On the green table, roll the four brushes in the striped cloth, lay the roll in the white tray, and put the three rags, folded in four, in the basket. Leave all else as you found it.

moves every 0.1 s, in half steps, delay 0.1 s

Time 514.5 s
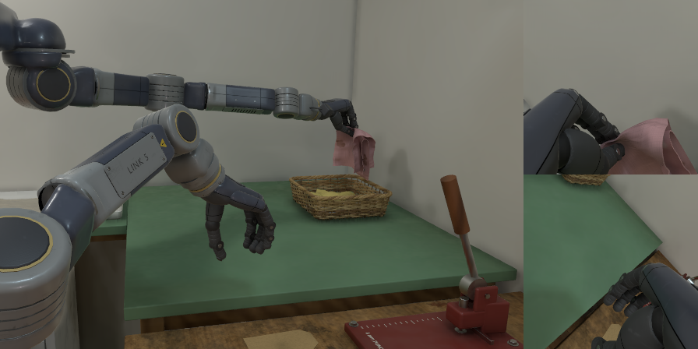C512 R491570439503600509579492561040t515519624i521574625m504574626r487575622l472577610e449542344 L562542592554575538438566457000t518459623i521446627m506451625r487453622l472451610e440515550

hold
hold
L498498496
hold
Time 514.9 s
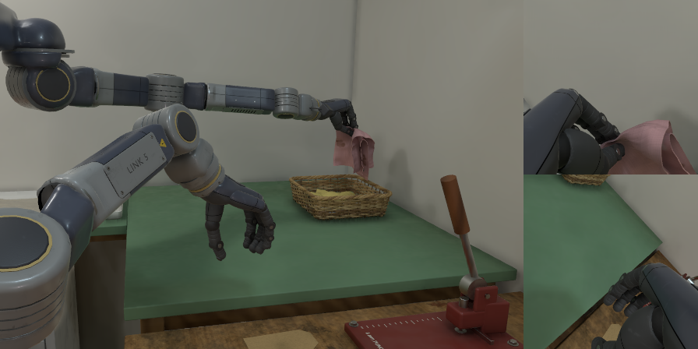C512 R491570439503600509579492561040t515519624i521574625m504574626r487575622l472577610e449542344 L562542592554575538438566457000t518459623i521446627m506451625r487453622l472451610e440515550

hold
hold
hold
hold
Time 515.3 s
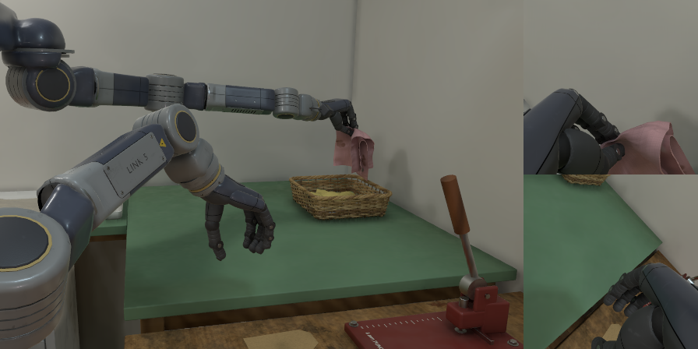C512 R491570439503600509579492561040t515519624i521574625m504574626r487575622l472577610e449542344 L562542592554575538438566457000t518459623i521446627m506451625r487453622l472451610e440516550

hold
hold
hold
hold
